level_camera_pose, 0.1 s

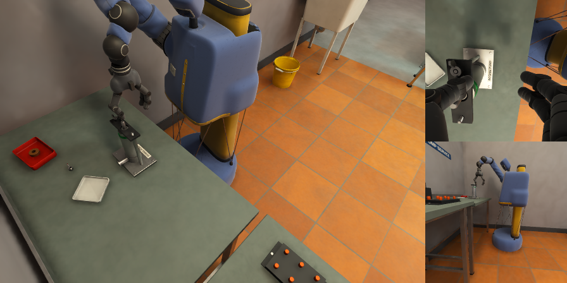R -294 672 743, -1 100 1, 69 0 72, 78, tips 0 -50 177, 15 51 178, -15 51 178. Base. Camera 1697, 3 76 65, 100 -4 0
R426668436499600501569500572078t500500500i500500500m500500500 B500500500

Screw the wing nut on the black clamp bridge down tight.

R422668430500600501569500572080t500498500
